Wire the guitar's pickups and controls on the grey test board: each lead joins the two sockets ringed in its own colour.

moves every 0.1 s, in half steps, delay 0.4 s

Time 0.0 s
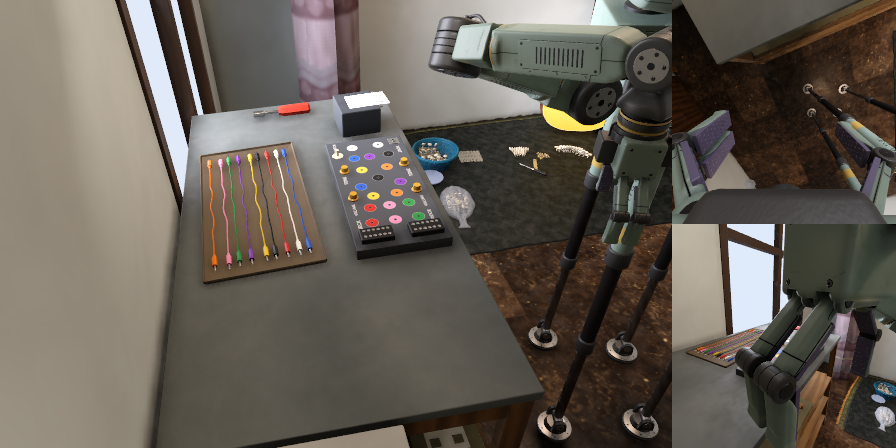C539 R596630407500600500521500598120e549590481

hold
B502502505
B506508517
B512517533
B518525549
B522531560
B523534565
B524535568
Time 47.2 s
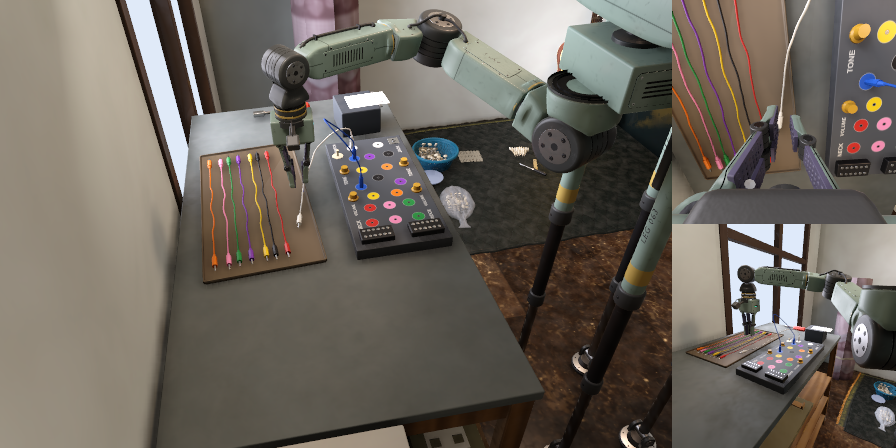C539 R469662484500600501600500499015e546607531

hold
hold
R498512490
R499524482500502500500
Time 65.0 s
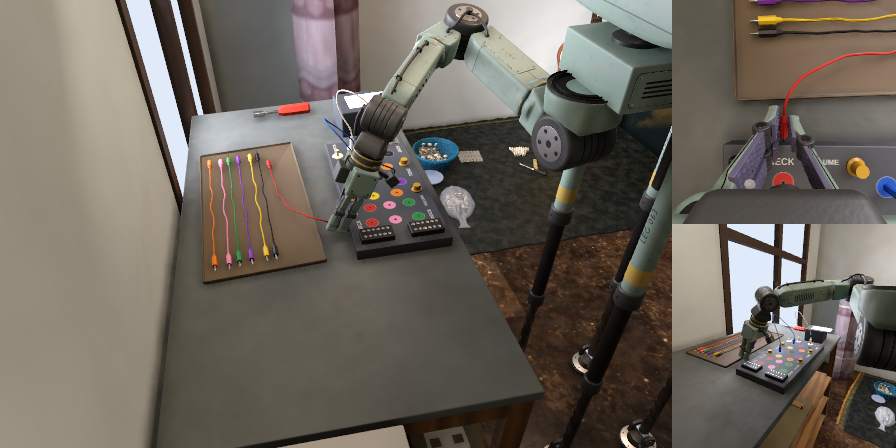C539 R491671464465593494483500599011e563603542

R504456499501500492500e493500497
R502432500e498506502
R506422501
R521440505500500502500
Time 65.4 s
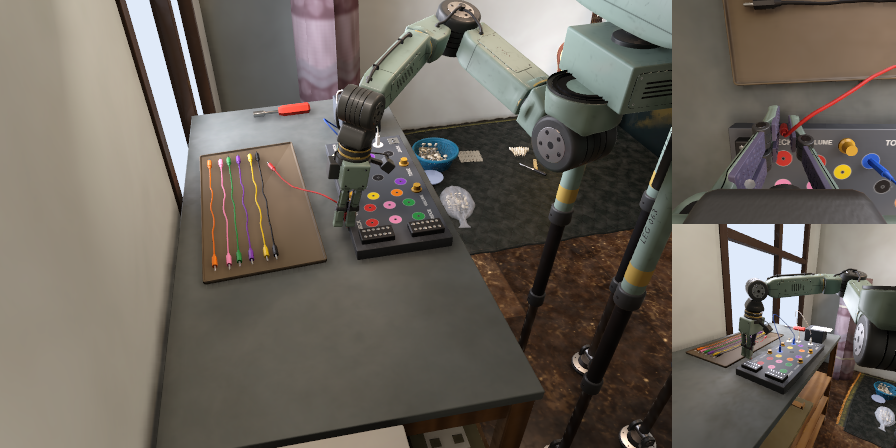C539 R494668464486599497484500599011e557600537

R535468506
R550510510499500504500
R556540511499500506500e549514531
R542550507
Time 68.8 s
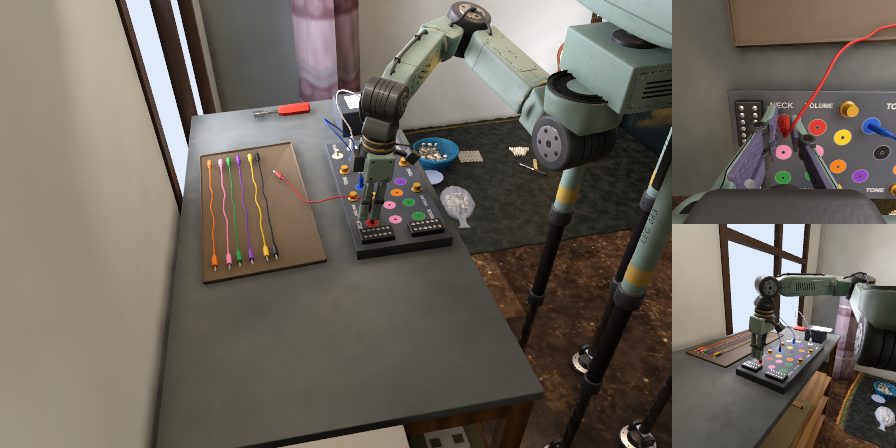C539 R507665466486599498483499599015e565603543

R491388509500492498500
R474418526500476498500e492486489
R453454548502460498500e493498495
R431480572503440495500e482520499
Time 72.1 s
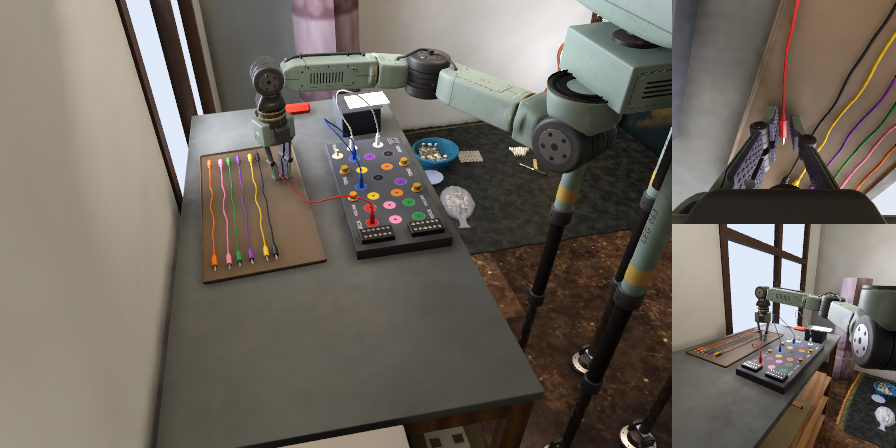C539 R455677520500600500419500442015e544625534

hold
hold
R498502500500500500497
hold
R500498500
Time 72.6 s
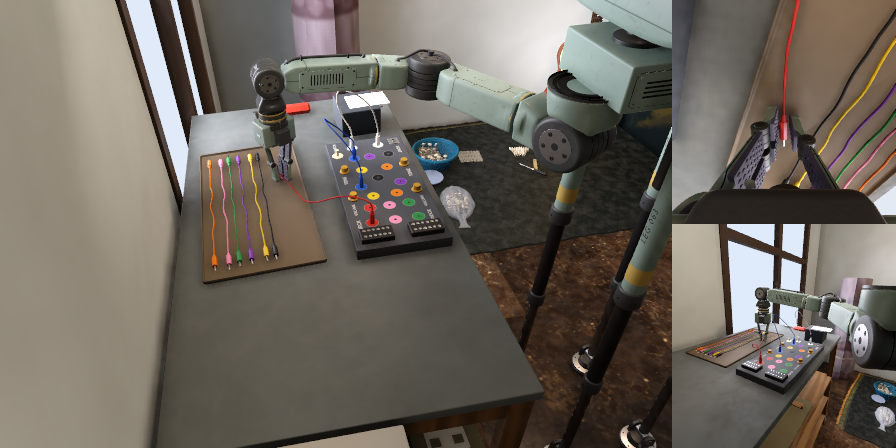C539 R455678520500600500419500442011e544625534

R500482500
R500464500e500478498
R500456500e497474496
R500462500e499476496
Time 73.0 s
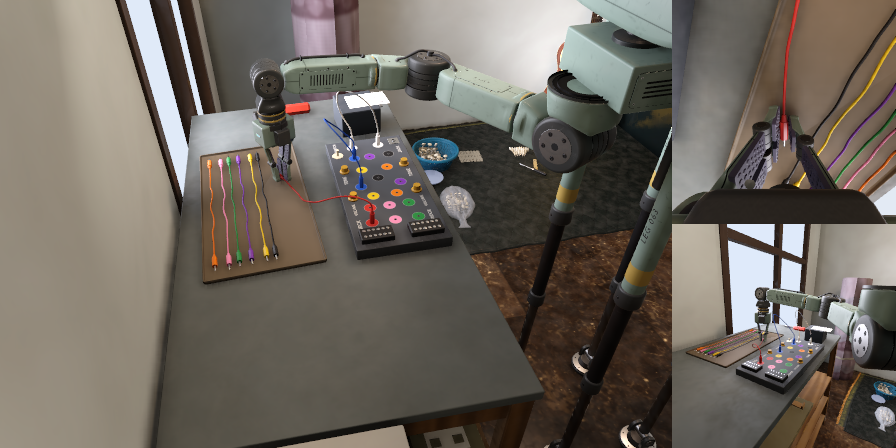C539 R455678520500600500419500442010e544625533

R500478500
hold
hold
hold
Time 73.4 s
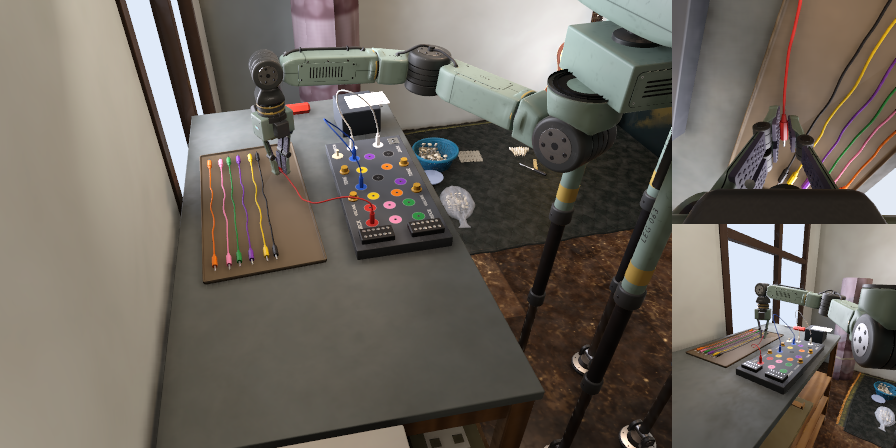C539 R455671520500600500419500442010e544620533

R502486489500508500500
R508468476500520500500
R513452457498538500500
R519448442498556498500
R523468429493574497500e504478499
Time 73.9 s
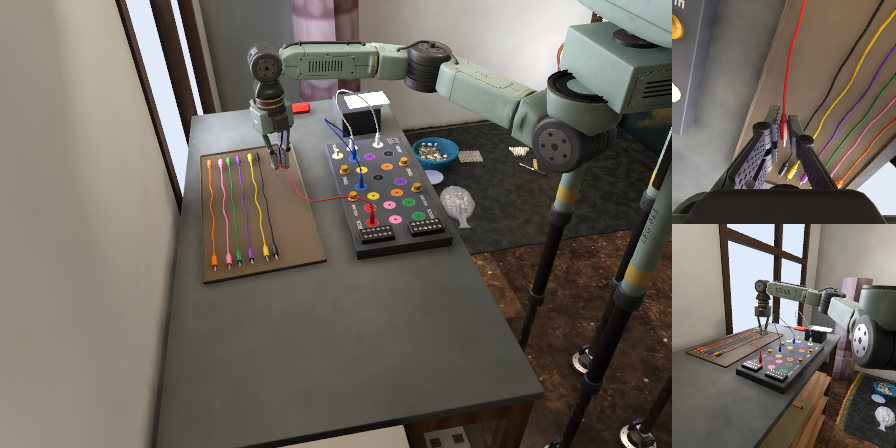C539 R455669520500600500419500442010e544620533

R527490419491588497500
R531502414490598500500
R530504412488602502500e516500514
R533506414488602504500e523496517
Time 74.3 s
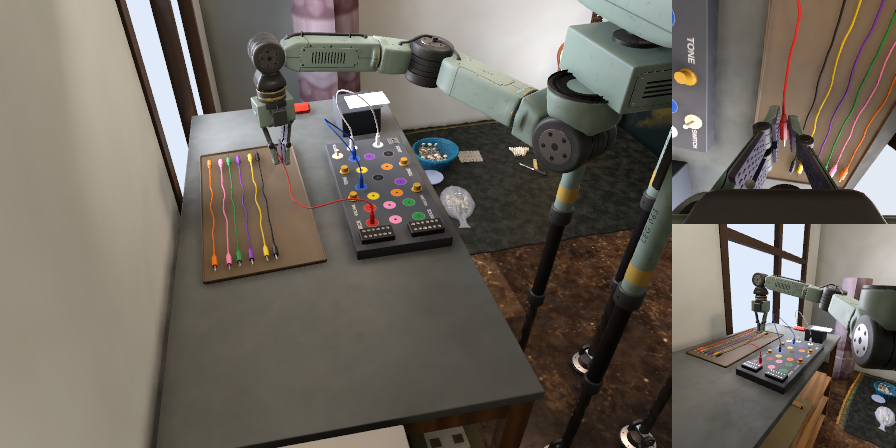C539 R458660512500600499406500465010e544616533

R538510419487604506500e530498522
R551524439480600515500e557510541
R561538466478596526500
R565548490479584534500
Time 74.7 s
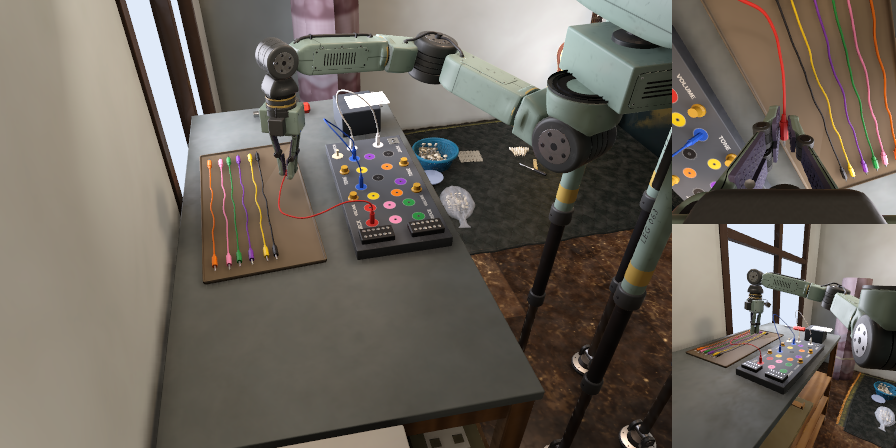C539 R465659492496600493409499541010e548614535

R563550500483568535500
R549542504490542524500
R533532503494520511500
R521518503498508502500
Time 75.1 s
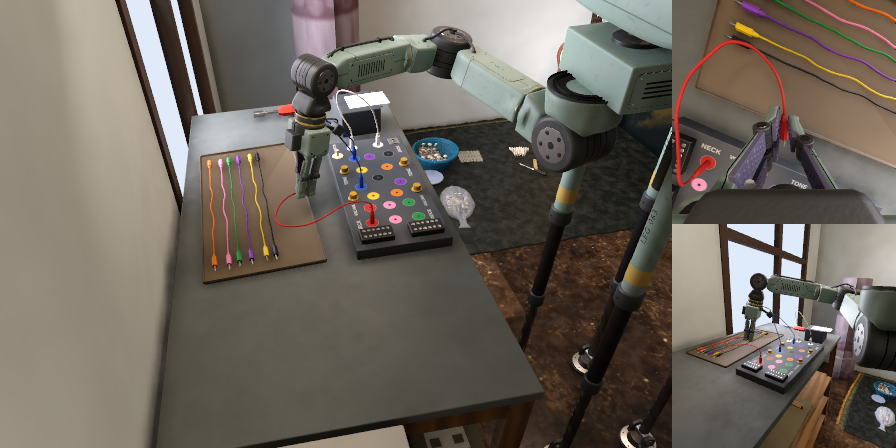C539 R474664482479597490450498587010e558616542

R515506504
R512490502501500496500e504480499
R511480502500500490500e495476497
R515478504503500479500e480466489
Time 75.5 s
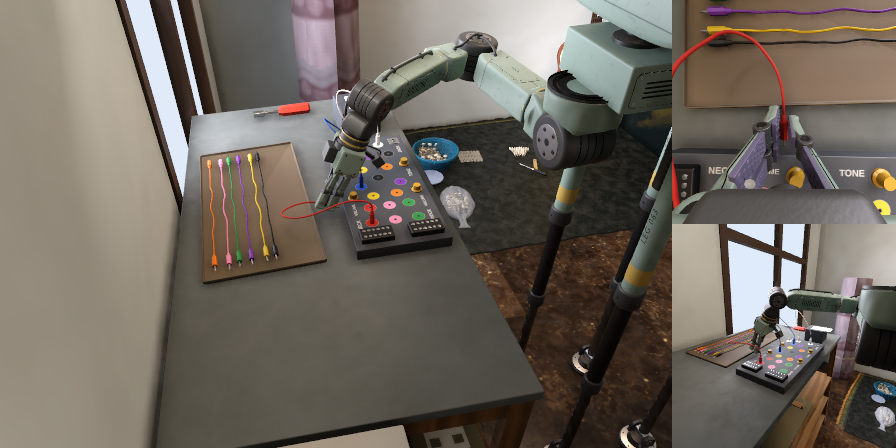C539 R485673482458590493484500599010e575623551

R514482502505500471508
R514488502506500465500
R514490502504500465490
R510476500504500477500
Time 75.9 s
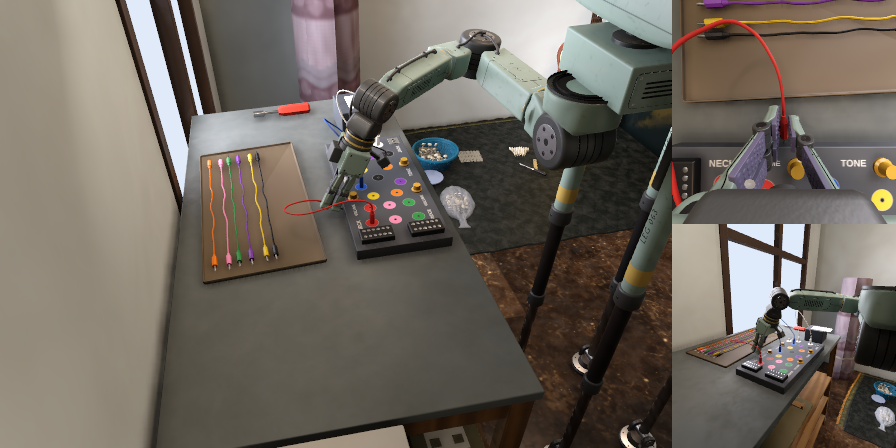C539 R487672483460592494485500599011e575621551

R504456499
R504430499e503462493
R512416498e512458496
R529438493498500502500e522466500
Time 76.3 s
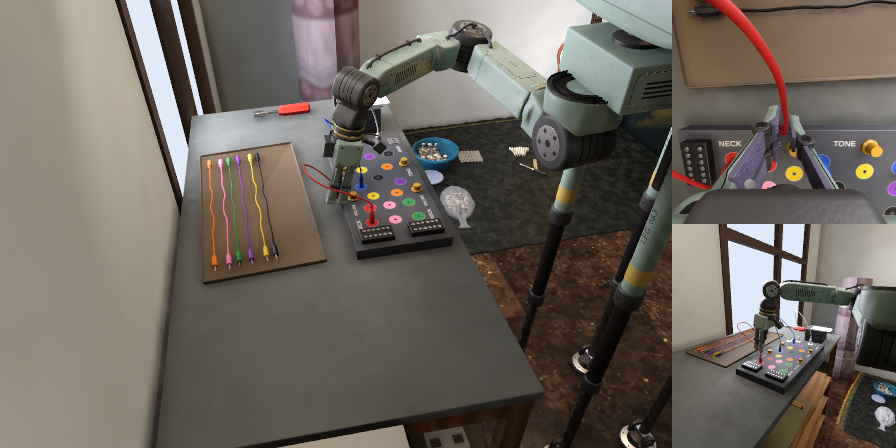C539 R491668483485599497485500599011e566613546

R547472488498500502500
R560514484499500504500
R566544481499500504500
R546552486
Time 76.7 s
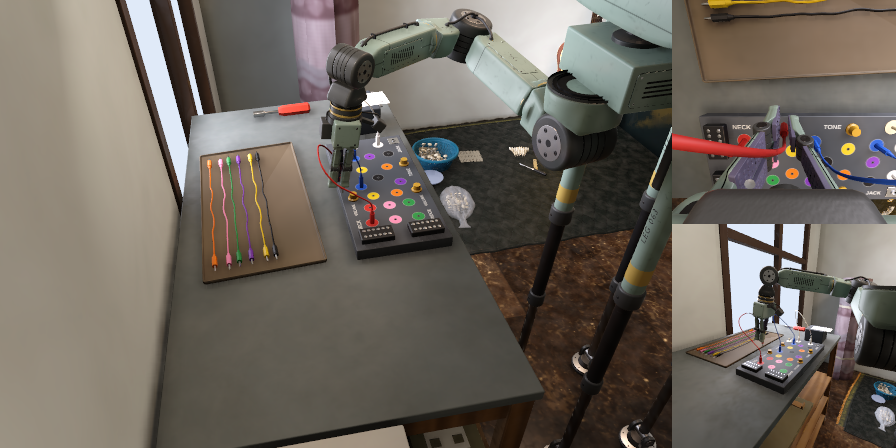C539 R492656483486599498484500599010e567607545

R523546494498500502500
R506528499
hold
hold
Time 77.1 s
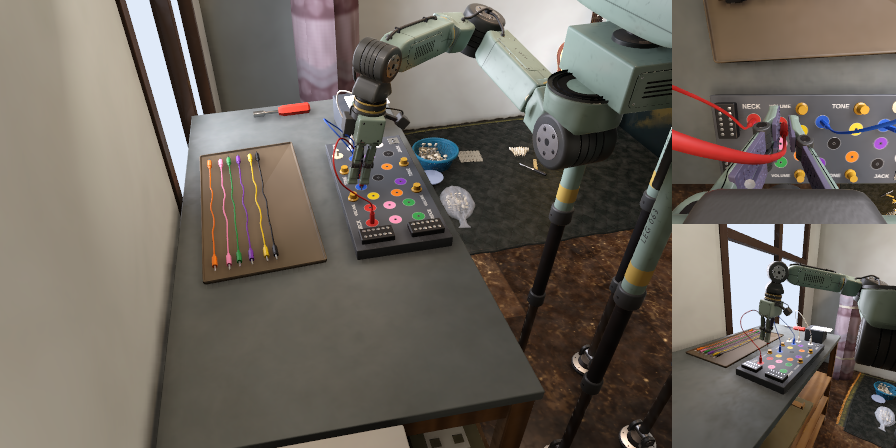C539 R504656480483598498485500599010e574607548

hold
hold
hold
hold
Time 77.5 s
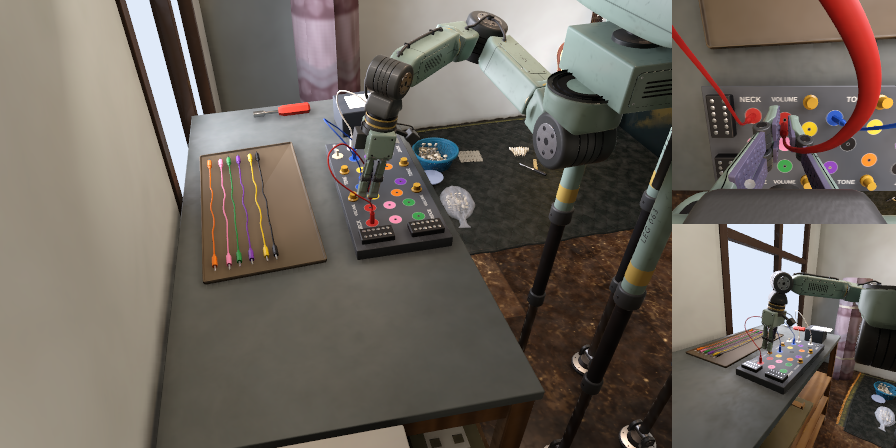C539 R507663479482598497485500599010e576611550

hold
hold
R498508502501500494500
R496516503502500489500e483494493
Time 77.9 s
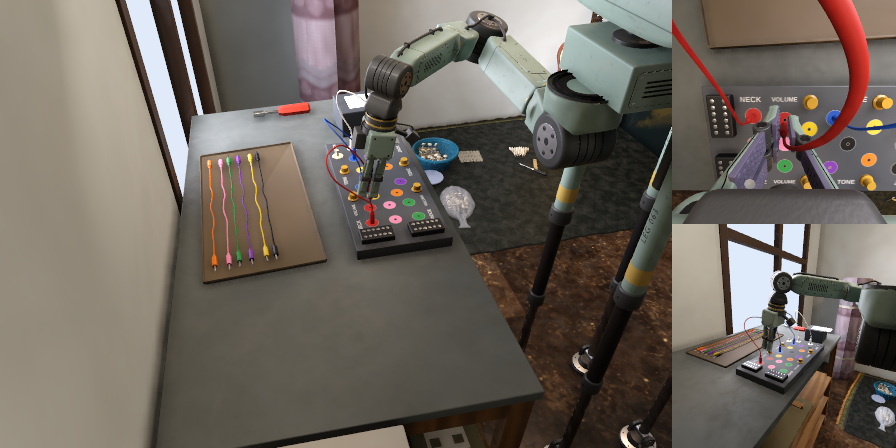C539 R507662479482598497485500599010e576611549

R496520501501500492500e487494494
R498518500e493502497
R500516500
R500516500
R500518500
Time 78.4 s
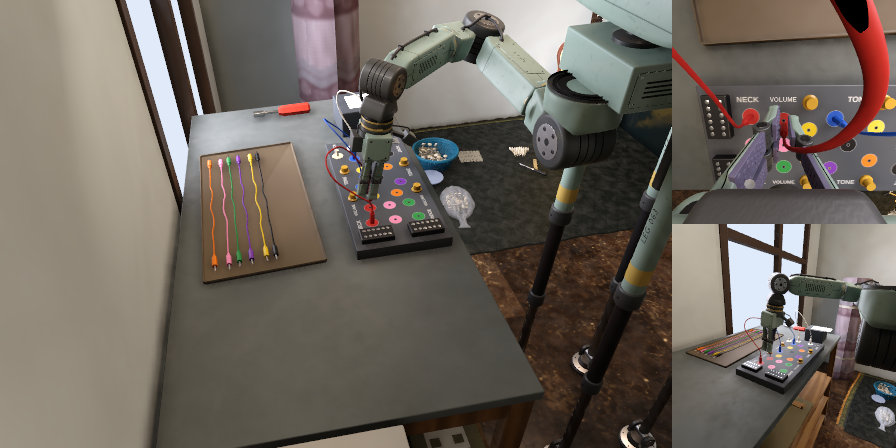C539 R506665479486599498485500599010e575611549

R500520500
R500522500
R500526500
hold
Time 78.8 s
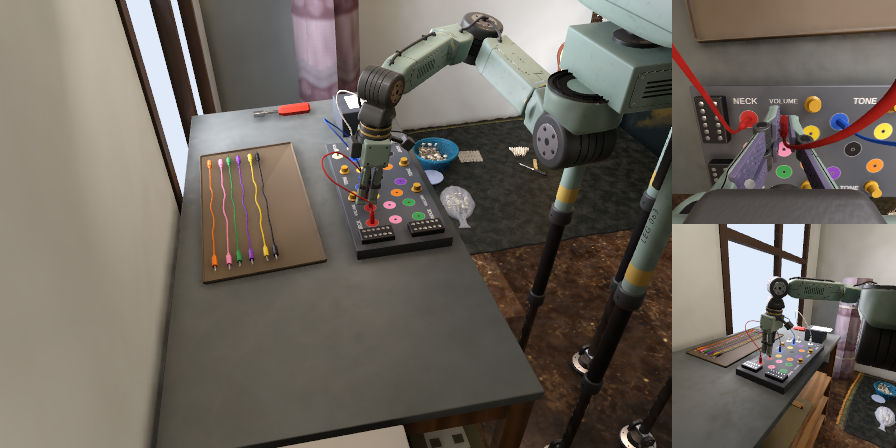C539 R506668479487599497485501599010e574611549

hold
hold
R500514502500500498510
R500512502500500498505
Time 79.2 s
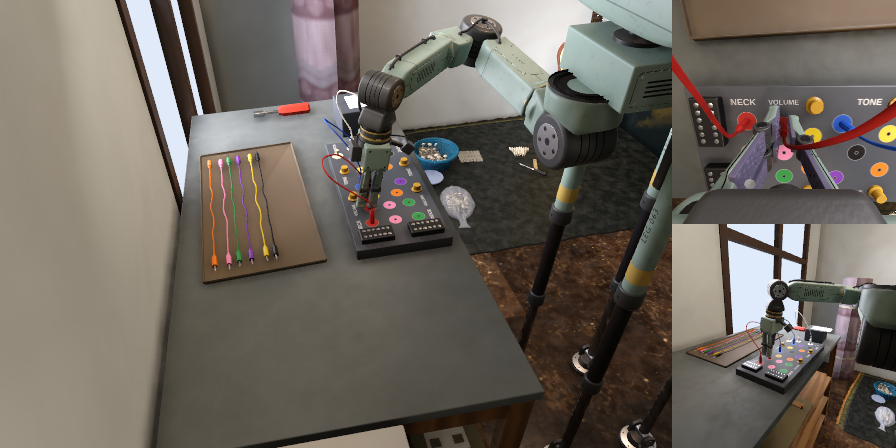C539 R506670479487599497485500599010e574613549

R498506500
R502490500
R512476502501500496500
R525464504502500488500
R533442505503500483500
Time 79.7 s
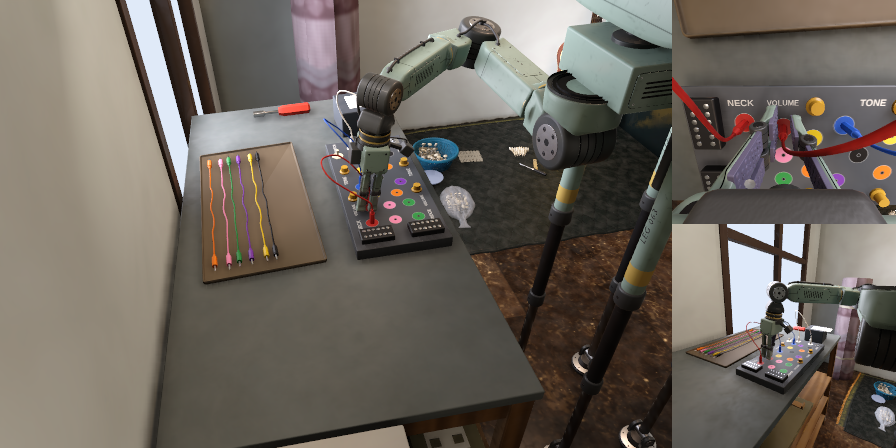C539 R506671479488599497485501599015e573614549

R535420504505500481500e502446488
R523394502e503438483
R508376501501500494500e503440481
R502372502e501442480
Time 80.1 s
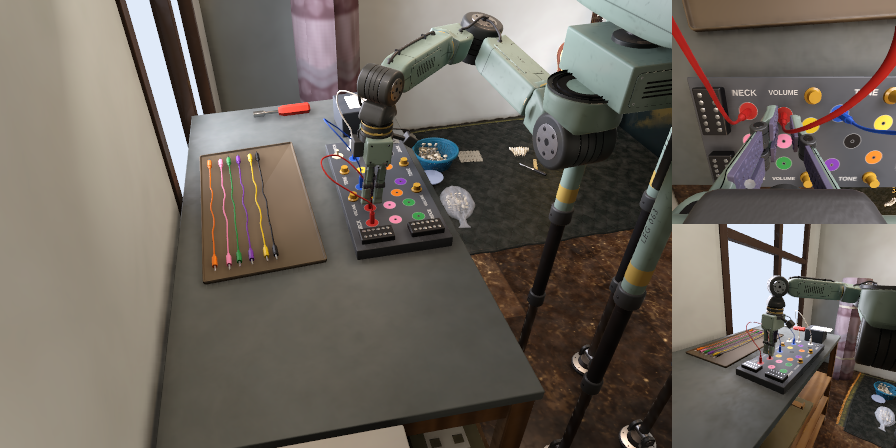C539 R510665480493600498485501599015e574611549

R498372498e498442476
R487394494500506500500e484456474
R472424488500514500500e467470471
R442456477500530500500e444478465
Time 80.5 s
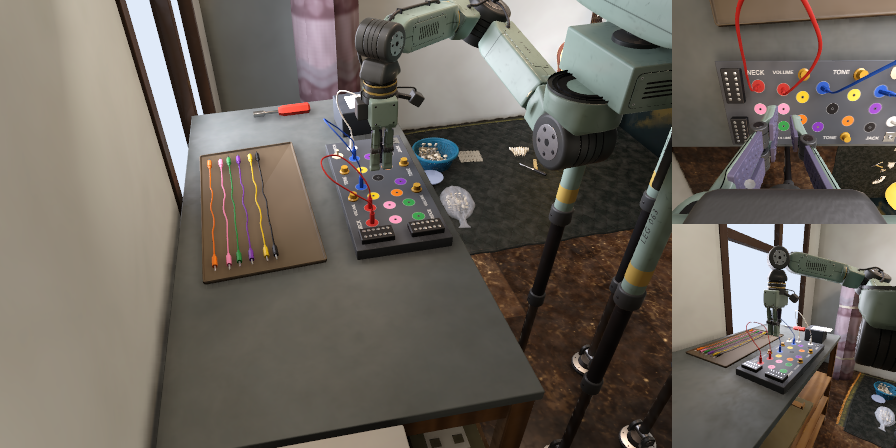C539 R513642481500600500485500599015e575600546

R414482467500546500500e428478453
R390498459500560500500e419472438
R379508455500568500500e408488432
R382532456500572502500e407512438
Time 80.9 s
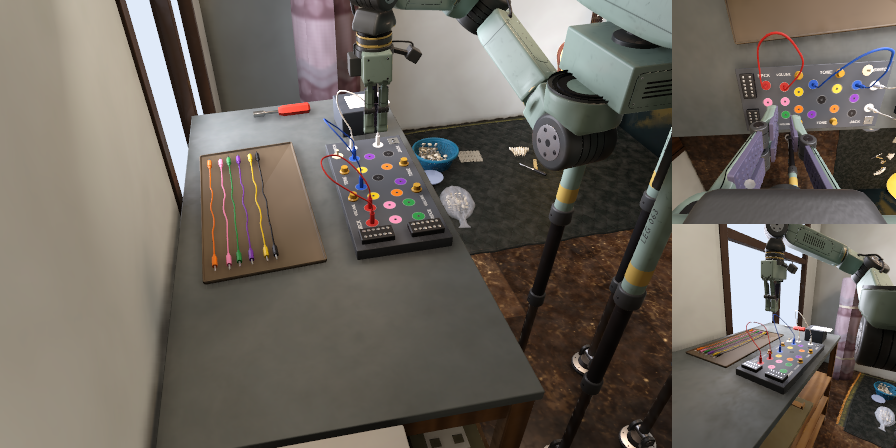C539 R509622479500600500492500600015e572590540

R392564461500574502500
R409592466500574502500
R425608472500570502500
R431616475500570502500e455536471
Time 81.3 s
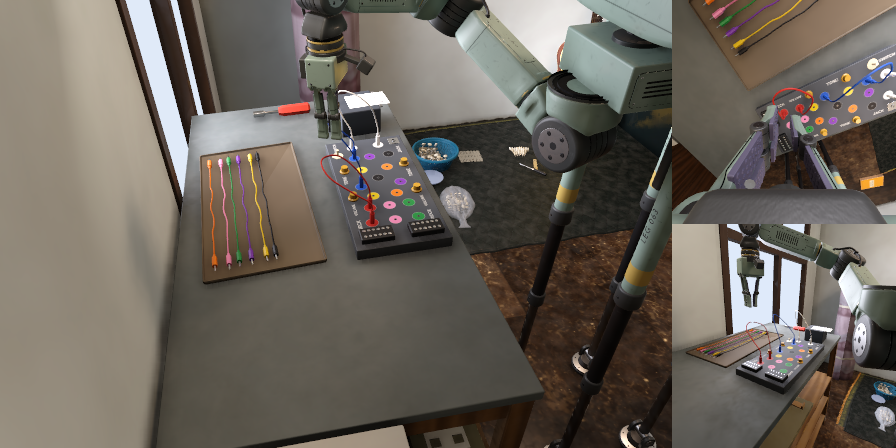C539 R487622470501600500535500594015e555586528

R433616474500570502500e456538469
R440604477501562504500e459540470
R446596480501554504500e461542472
R464576488500536502500e475534482
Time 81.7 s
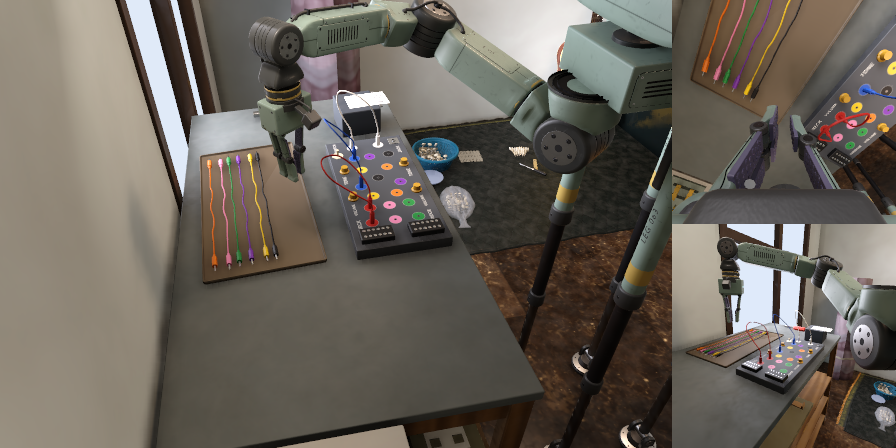C539 R467645463502600500581499559015e538595517

R483554493500518502500e487524494
R493530497e496516503
Re500504502
R500502500
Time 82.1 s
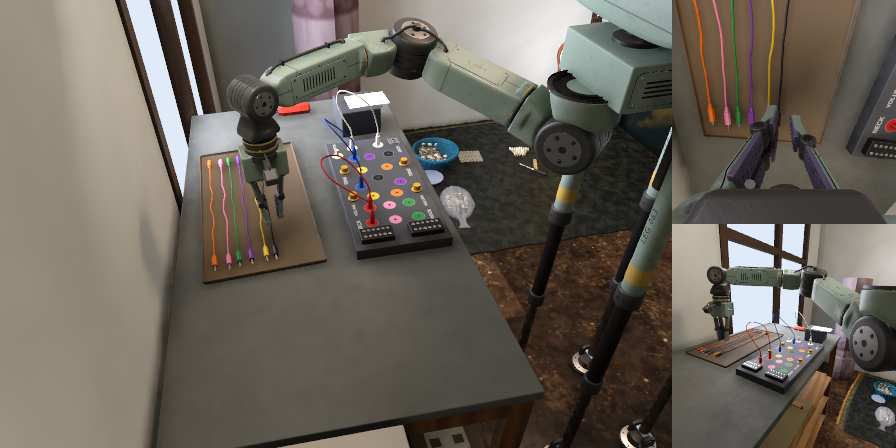C539 R457663459501600500596499526015e531601512

hold
hold
R504512489
R509522478498502500500
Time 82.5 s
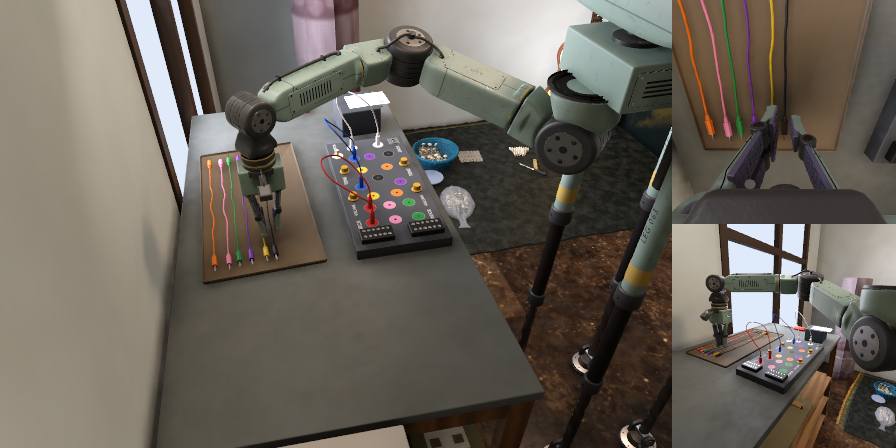C539 R456668458500600500598500522015e529605511

R510530476
R507528483
R505524491
R503520495
R506512501
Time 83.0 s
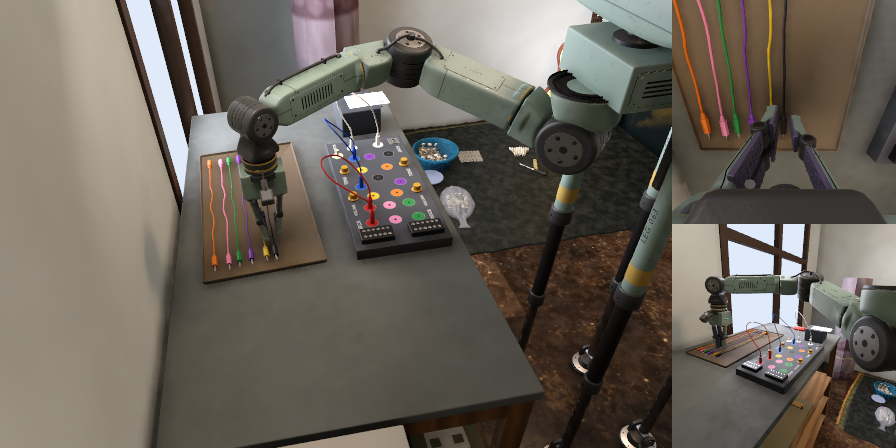C539 R457670456500600500598500521015e529606511

R509506503
R509510503
R504516501e502498502
R502518502
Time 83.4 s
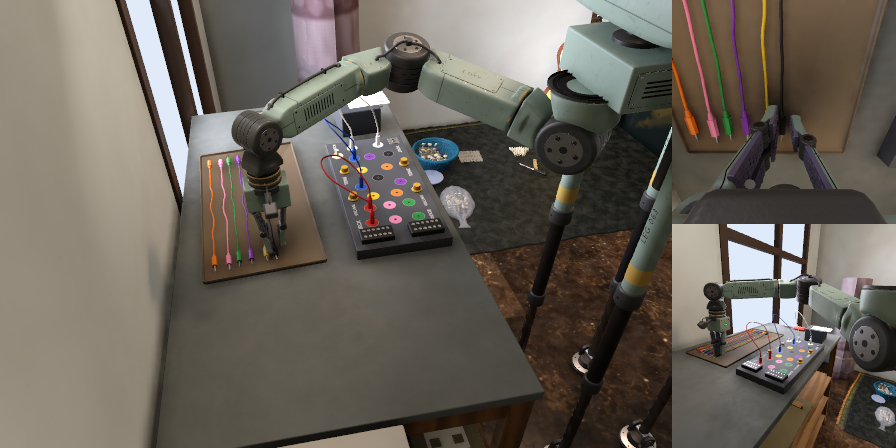C539 R458676454500600499598500521015e528608511

R502518502502500498494
hold
hold
hold
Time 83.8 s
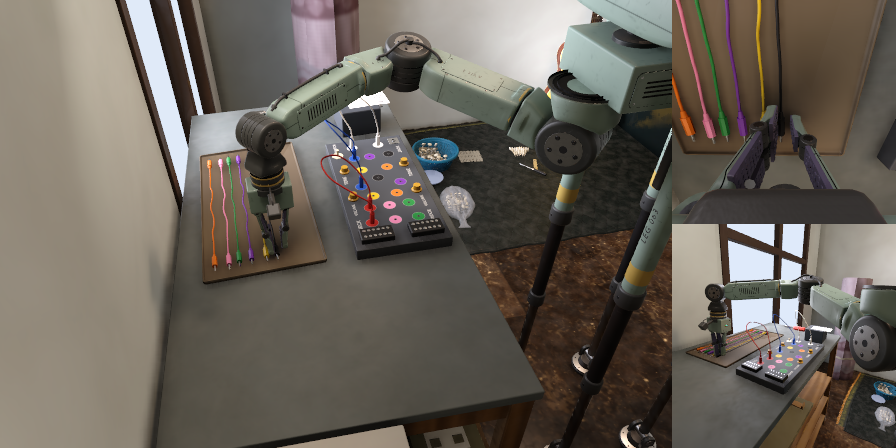C539 R459676454499600499598501521016e529607512

R502500500
R502484500
R500466500
R500456500
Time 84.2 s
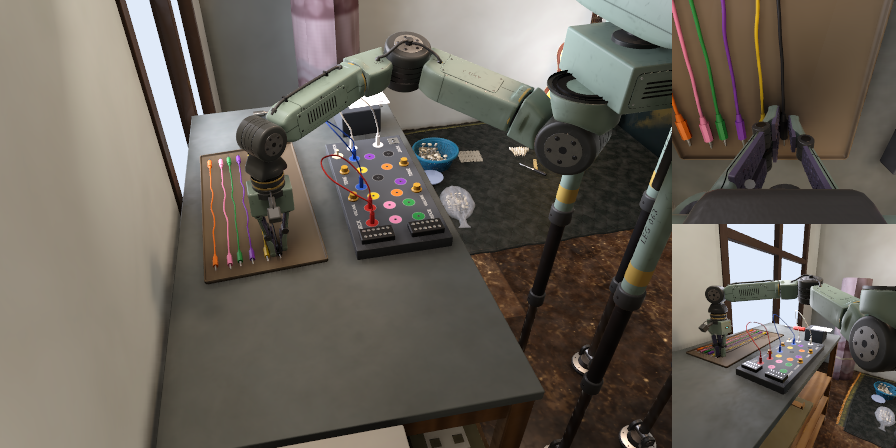C539 R459678454500600499598500521011e529608512

R500458500
R500476500
hold
R500500500
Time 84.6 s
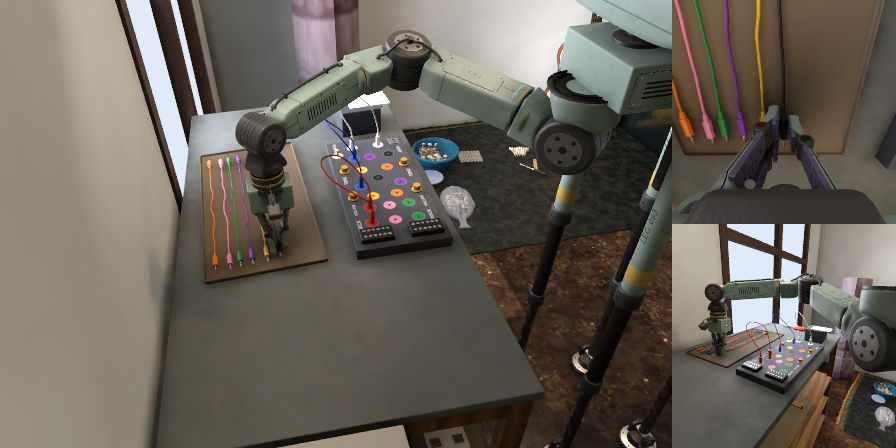C539 R459673454500600499598500521011e529606512

hold
R500496502500498500500
R508482509500488502500
R517464519502476502500
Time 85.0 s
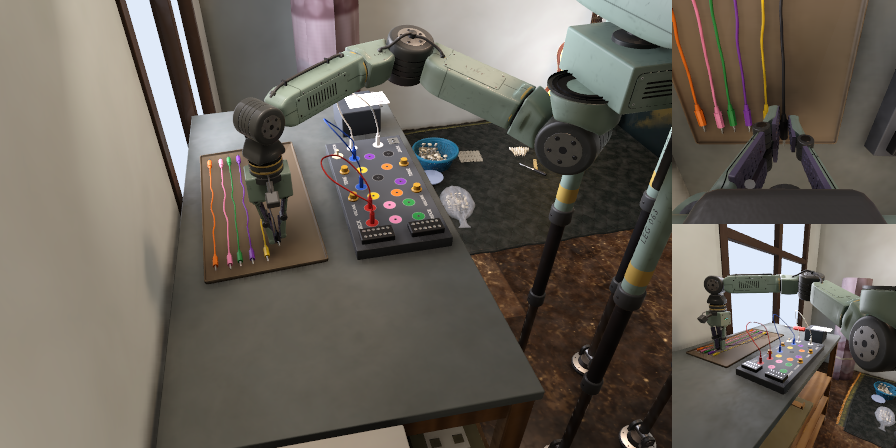C539 R459669454500600499598500521011e530604511

R532438537507454503500
R546424549511432504500e544476546
R552434558518412513500e559482561
R553454562522400521500e574486571
R553468562521396527500e595496584
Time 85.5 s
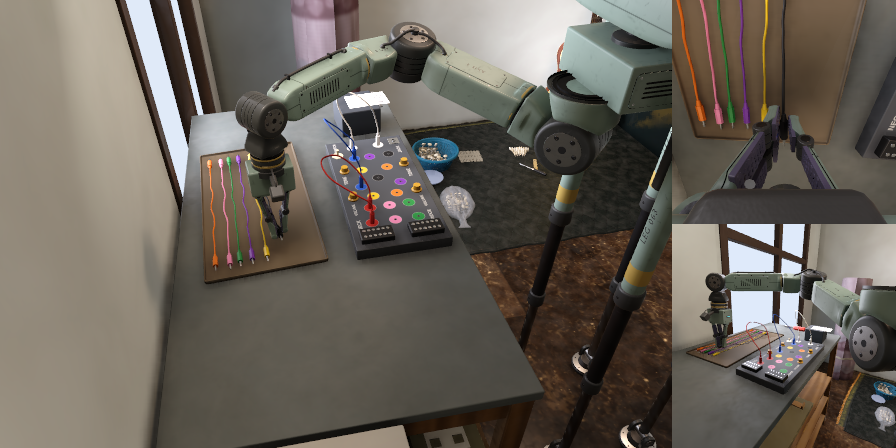C539 R461665456499600500596501529011e531603513

R553474564517394532500e612514593
R546482557511404531500e616538591
R540494550506418525500e608560578
R528530534501444516500e578566554
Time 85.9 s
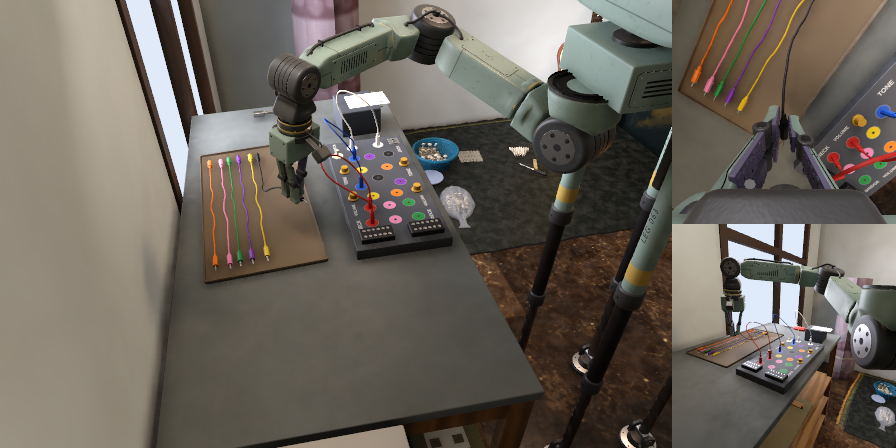C539 R472651469484598509554502584011e549598531

R519568519499470508500e548564535
R511598508501488504500e524558521
R511610504e512554512
R510586500
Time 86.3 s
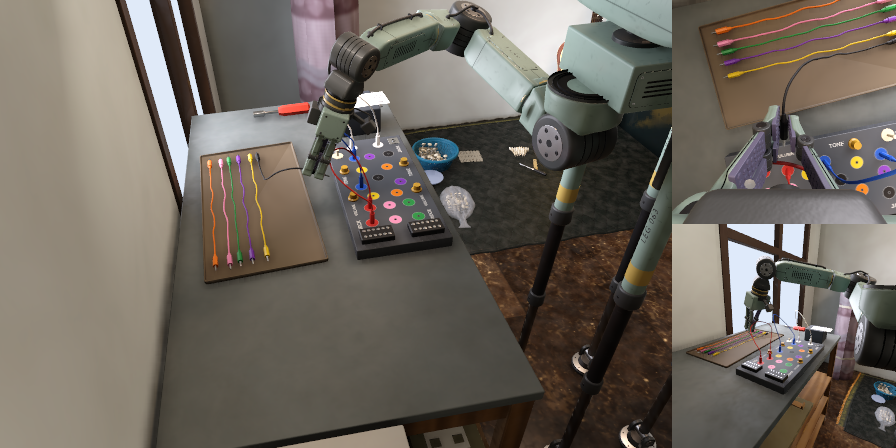C539 R481648480462592499498501600011e567605544

R512560500
R512528502
R513506504500500498500
R512488502499500496500
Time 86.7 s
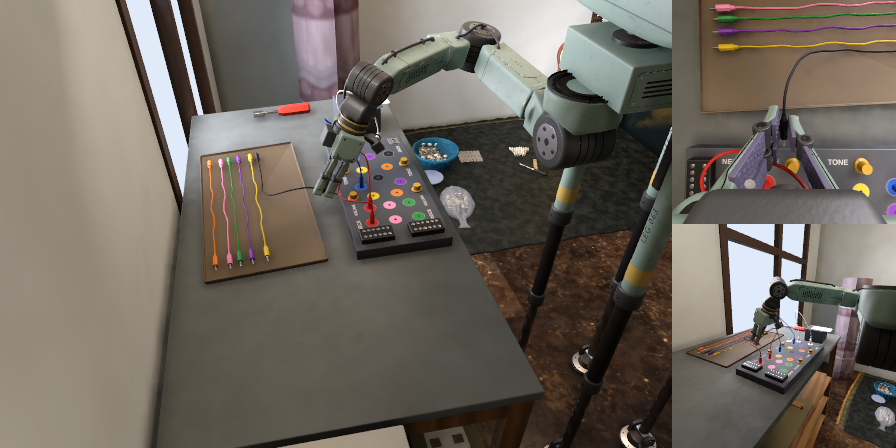C539 R484669483458591493484500599011e574620550

R512478502502500489500
R516476501503500479500
R517480503503500471500
R517488503505500467500e458462478
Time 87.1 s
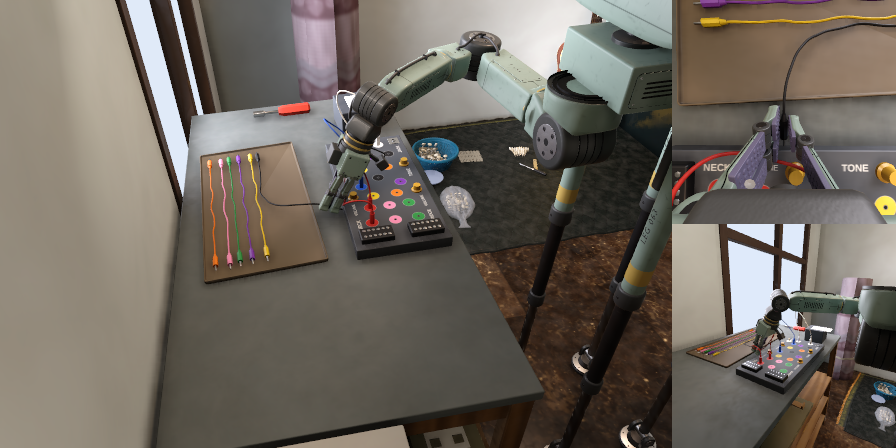C539 R487674483459591493484500599011e576622551

R514488502506500465494e456462477
R510474500506500473494e462466478
R504452499503500483494e475468482
R500422500502500486500e478454477
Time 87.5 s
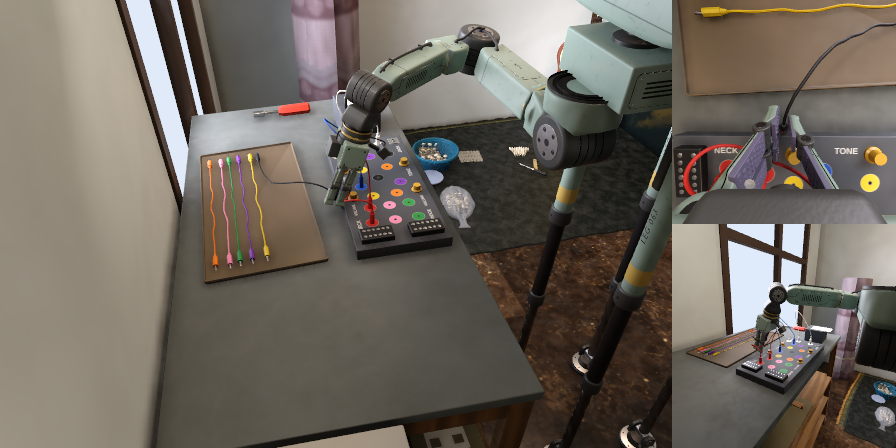C539 R490669484474596495484501599011e571615548

R501404504503500483500e477448473
R515414518e502458488
R534436537500500498500e540476512
R559456567497500509500e593496538
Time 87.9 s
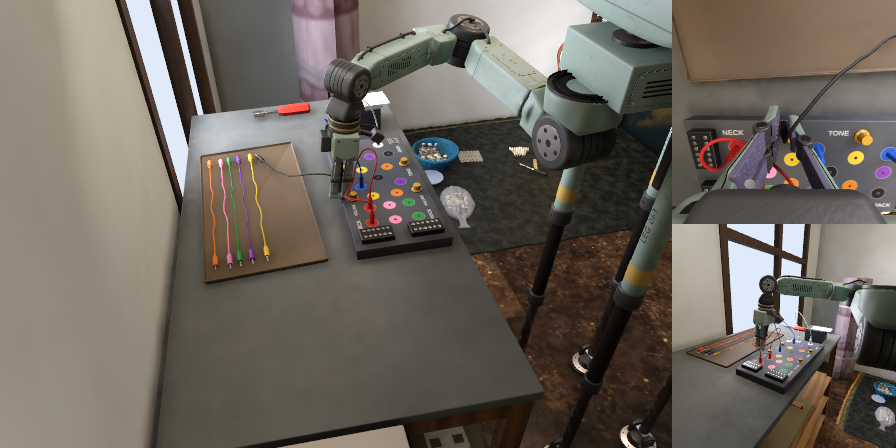C539 R492664484490599498484500599010e565610545

R576466585496500515500e629514548
R581472588497500517500
R569480576498500514500
R547508553500500510500
